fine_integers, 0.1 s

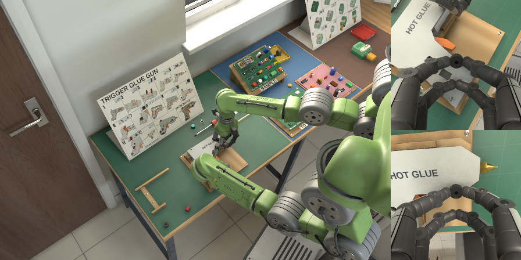R 507 -65 811, -7 2 -100, -31 -95 0, 12, tips 18 -14 146, 18 15 146, -18 5 142, -18 -5 143. L 472 57 814, 14 -51 -85, -97 -25 -1, 13, tips 18 15 146, 18 -14 146, -18 -6 142, -18 6 142. Base. Camera 122 643 2009, 36 -46 -81, -80 -61 0
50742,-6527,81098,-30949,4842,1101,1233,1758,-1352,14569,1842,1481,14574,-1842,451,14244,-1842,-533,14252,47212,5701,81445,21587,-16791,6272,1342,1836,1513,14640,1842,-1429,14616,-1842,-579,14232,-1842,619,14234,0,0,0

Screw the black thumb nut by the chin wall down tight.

50736,-6485,81131,-30851,5380,1114,20,1843,991,13293,1842,-1989,12572,-1842,-1957,12786,-1842,1962,12732,47064,5708,81103,21568,-16773,6238,0,1842,510,14204,1692,-107,14101,-1842,-180,14133,-1842,119,14032,6,-1,0
